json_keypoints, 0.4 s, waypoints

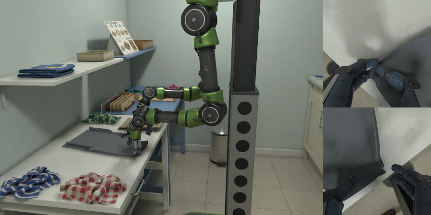R 408 -54 867, -5 0 -100, -62 -78 3, 57, tips 0 -38 145, 12 37 147, -12 36 147. L 421 106 828, 9 0 -100, 73 -67 7, 0, tips 0 5 141, 12 -9 145, -12 -6 144. Base. Camera 18 1390 1451, 18 -94 -28, -98 -18 -3
{"right": {"points": [414.5, -54.2, 986.9, 432.2, -24.2, 865.7, 384.1, -84.5, 868.4], "thumb": [0.0, -37.7, 145.4], "index": [11.5, 36.7, 146.5], "middle": [-11.5, 36.5, 146.7]}, "left": {"points": [410.4, 106.3, 948.0, 428.2, 99.0, 829.1, 413.5, 112.5, 827.8], "thumb": [0.0, 5.1, 141.0], "index": [11.5, -8.7, 144.9], "middle": [-11.5, -6.3, 143.7]}, "base": [0.0, 0.0, 0.000]}

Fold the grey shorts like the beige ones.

{"right": {"points": [415.6, -49.5, 968.2, 429.7, -23.1, 846.1, 393.6, -88.2, 850.7], "thumb": [0.0, -36.8, 145.2], "index": [11.5, 36.2, 146.4], "middle": [-11.5, 35.8, 146.5]}, "left": {"points": [410.4, 106.4, 948.0, 428.1, 99.2, 829.1, 413.4, 112.7, 827.8], "thumb": [0.0, -10.0, 132.8], "index": [11.5, 8.2, 136.9], "middle": [-11.5, 6.2, 137.6]}, "base": [0.1, 0.1, 0.000]}
